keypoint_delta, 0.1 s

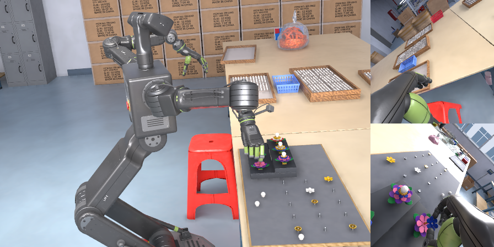R 209 747 1529, 0 100 -1, 17 -1 -99, 12, tips 17 27 106, 18 64 107, 6 43 69, -10 41 61, -21 40 55. L 0 561 2231, 0 100 0, -98 0 -21, 96, tips 15 12 123, 21 -106 124, 4 -106 125, -13 -107 122, -28 -104 102. Base. Camera 815, -3 35 94, 100 9 0

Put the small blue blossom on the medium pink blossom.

R507507499501501495499501504t500501499i501498499m500500500r500500501l501500501 L500500500500500500500500500 B500500500
